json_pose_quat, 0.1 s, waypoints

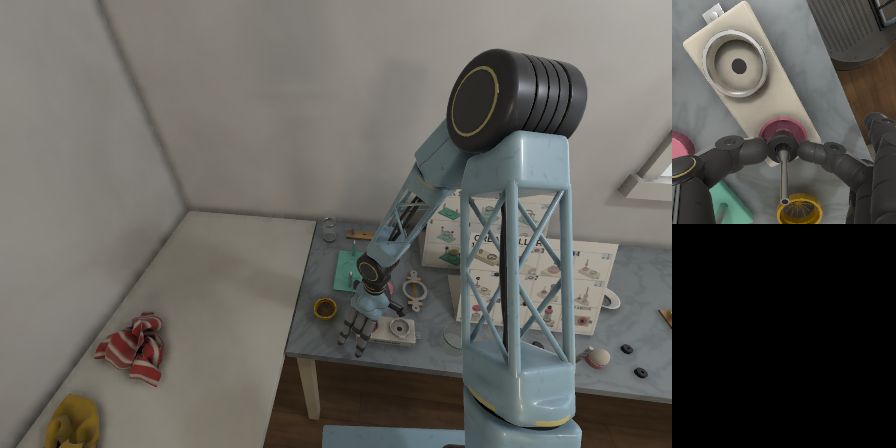R 508 117 874, -3 0 -100, -80 60 2, 28, tips 0 -28 157, 30 97 176, 0 24 161, -30 101 174. Base. Camera 23 205 1736, 73 2 -68, 3 -100 0
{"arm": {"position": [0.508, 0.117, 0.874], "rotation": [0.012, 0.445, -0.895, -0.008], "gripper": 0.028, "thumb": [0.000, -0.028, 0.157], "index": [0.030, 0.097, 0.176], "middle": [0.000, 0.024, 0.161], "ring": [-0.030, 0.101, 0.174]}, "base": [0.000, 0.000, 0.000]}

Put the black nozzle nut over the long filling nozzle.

{"arm": {"position": [0.508, 0.119, 0.874], "rotation": [0.012, 0.326, -0.945, -0.009], "gripper": 0.014, "thumb": [0.000, -0.025, 0.156], "middle": [0.000, 0.018, 0.157], "ring": [-0.030, 0.107, 0.170]}}
